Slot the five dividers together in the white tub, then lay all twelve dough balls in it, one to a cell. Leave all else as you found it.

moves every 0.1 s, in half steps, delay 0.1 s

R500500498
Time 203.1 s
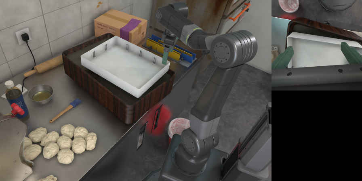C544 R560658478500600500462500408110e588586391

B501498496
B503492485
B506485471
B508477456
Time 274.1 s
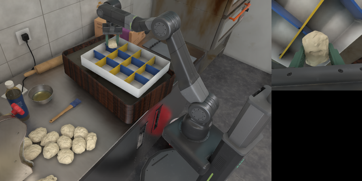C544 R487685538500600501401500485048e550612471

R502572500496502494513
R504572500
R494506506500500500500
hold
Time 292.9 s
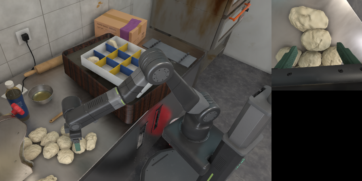C544 R458727395500600500523500403091e535617404

R502552502
R502542500
R502522500
R502506500
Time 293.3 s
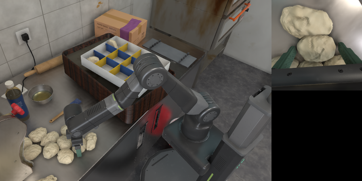C544 R458739396500600500523500403098e530622403

hold
R502500502500500500460
R502500502500500500460
R502498500500500500460
hold
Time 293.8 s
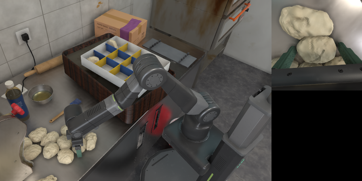C544 R458740396500600500523500403096e530622403

R500498500500500502468
hold
hold
hold
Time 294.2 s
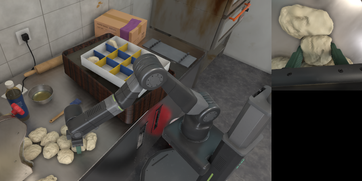C544 R458739396499600500523500403057e530622403

hold
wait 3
R502476502
R504450502
R504422508
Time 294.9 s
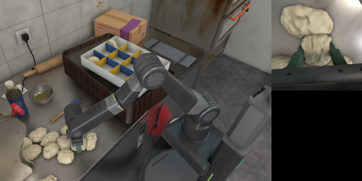C544 R458737396499600500523500403055e531621403

R505404518
R506396544
R511398570
R514404589500502498500
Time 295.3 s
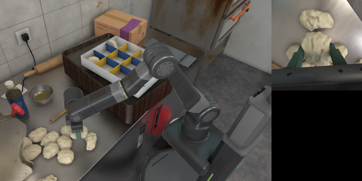C544 R459717402499600500523500403055e538613408

R514412597
R512418602500502500500
R514420603500504500500
R517420605
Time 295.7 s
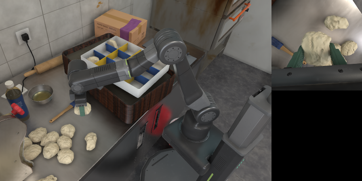C544 R461699423499600500521500402054e546605418

R517422607502502500500
R517426609502502500500
R517430611500504500500
R519434613
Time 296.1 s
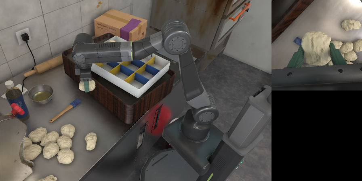C544 R464683446499600500519500402054e552600428

R521438615502502500500
R521444617502504500500
R523452619
R525462623
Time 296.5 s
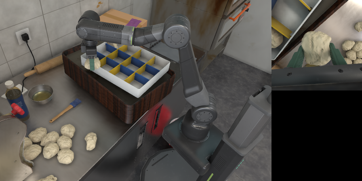C544 R468670471499600500517500401054e554600437

R525472625500502500500
R527484627
R529494627502504500500
R531504627
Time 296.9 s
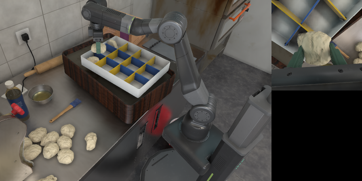C544 R473666498499600499516499401054e552602449

R529512623
R525522605
R519528579
R512518542
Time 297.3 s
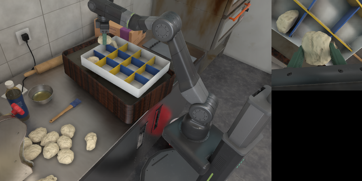C544 R478669522499600500515500401054e549608461

R507504512
hold
R502498498500502500497
R502498500500502500496
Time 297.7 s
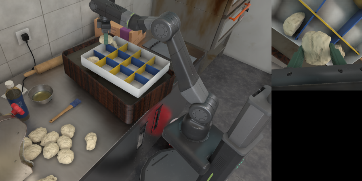C544 R478671526499600500514500401054e548610464

R502498500500500500509
hold
R502502498
R500524498500500500497
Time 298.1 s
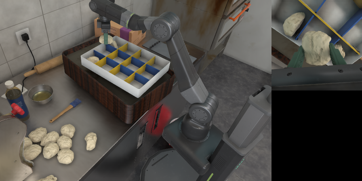C544 R478671526500600500514500401054e548610464

R498548498500500500509
R498562498
R500562498
R502560498500500500497
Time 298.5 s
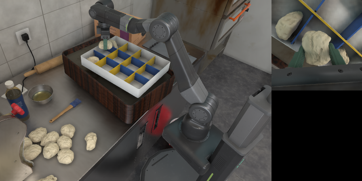C544 R478682526500600500514500401053e547611465

R504556498
R502546500
R502534500500500502514
R502518500
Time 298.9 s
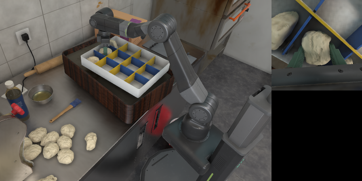C544 R478692525500600500514500401053e545613466

hold
hold
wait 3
R504498498
hold
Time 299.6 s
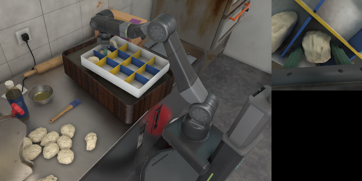C544 R478695526499600500514500401067e545613466

hold
R502498498
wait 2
R502462500
R502426496
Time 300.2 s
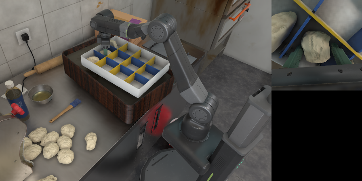C544 R478695525499600500514500401067e545613466

R495414478
R486428453500498500506
R473450421500492500500
R464470397500488500511
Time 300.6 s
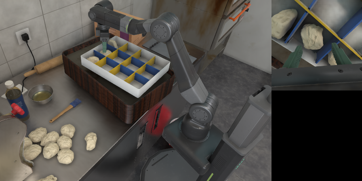C544 R476680520499600500515500401067e548609462

R459484386500486500500
R459494384500484500506
R461502384500482500500
R461510384500480500505
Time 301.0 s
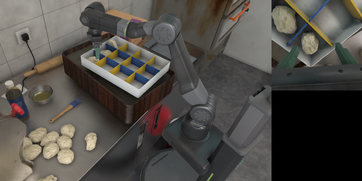C544 R468676497499600500525500403084e547606451

R463520383500478500500
R463526385498478500505
R463534389498478500500
R465540391500478500503
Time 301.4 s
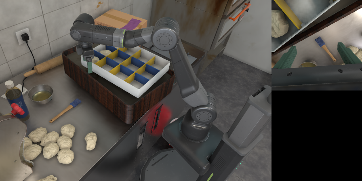C544 R459680473500600500539500408094e545606440

R467546391500478502500
R467550393498478502500
R470556397498478500500
R470562397500480500500
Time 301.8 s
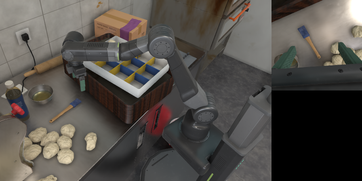C544 R451690449500600500554500416097e540609431

R472564399500482502500
R472568403500484502500
R474572413500488500500
R477574423498490500500
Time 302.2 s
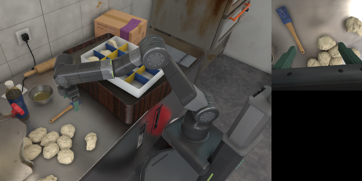C544 R445704428500600501565501424097e533615421

R484570445
R490558464
R497532484
R502510496
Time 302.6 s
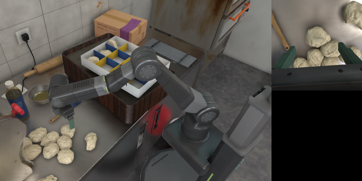C544 R441719415500600500568500427097e526623414

hold
R502498500500498500500
hold
hold
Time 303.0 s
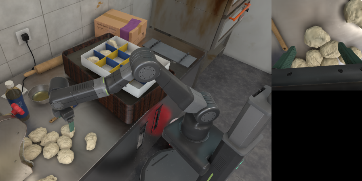C544 R441720415500600500569500427097e526624414

R504528502500500500497
R506558504
R504568502
R502558500
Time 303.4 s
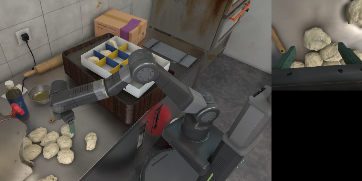C544 R441727415500600500569500427094e524626414

R502552500
R502544502
R502524502
R502506500
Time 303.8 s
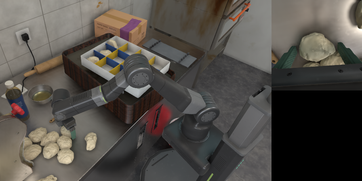C544 R441738415500600500569500427094e520631413

hold
R502496500500500502460
R502498500500500502460
R502498500500500500460
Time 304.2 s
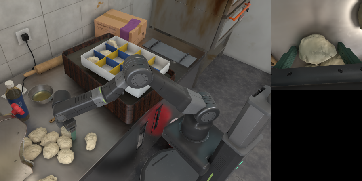C544 R441739415500600500569500427094e520631413

hold
hold
hold
R502498500500500500496
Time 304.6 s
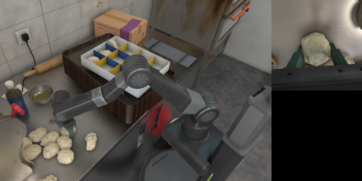C544 R441739415500600500569500427056e520631413

hold
hold
hold
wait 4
R502476500
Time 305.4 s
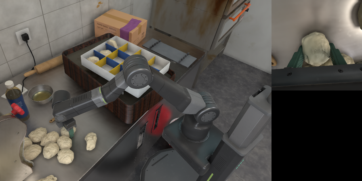C544 R441739415500600500569500427054e520631413

R502450500
R506424504500502502500
R511408512
R521394527500506500500
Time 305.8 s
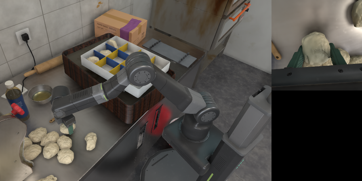C544 R441731415499600500568500427054e523627414

R532390543500508500500
R543394558500510500500
R549400568500512498500
R553406574500514498500
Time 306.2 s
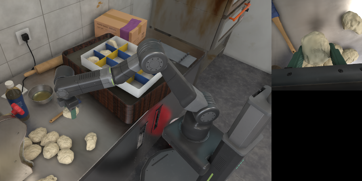C544 R447708424499600500564501424053e534615419

R555410578500514500500
R557416580500514500500
R560420584502516500500
R560424586502516498500
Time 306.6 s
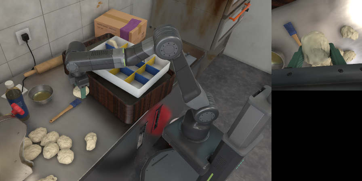C544 R458689440499600499556500417053e547604427

R562428589500516498500
R562434591500518500500
R564440595500518500500
R566448597500518500500
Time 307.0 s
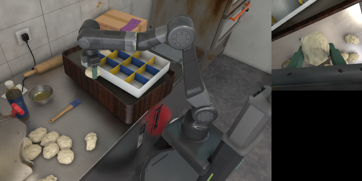C544 R470675459499600500545500411053e558597434

R568456601502518500500
R569466605502516498500
R569474607500516498500
R569486607500516500500
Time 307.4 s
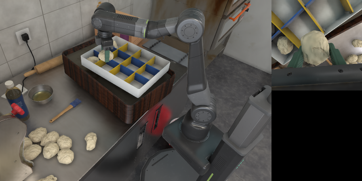C544 R484665481499600500534500406053e567594440

R571492607502516500500
R571500607502514500497
R569508607500512500496
R567518607500512500509
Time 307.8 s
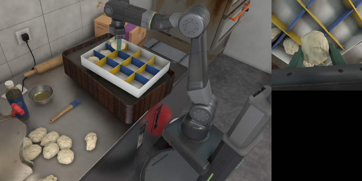C544 R498664504499600500523500403053e571593448

R564524603502512500497
R556528588502508498500
R543528566502504498500
R524518535502502500500
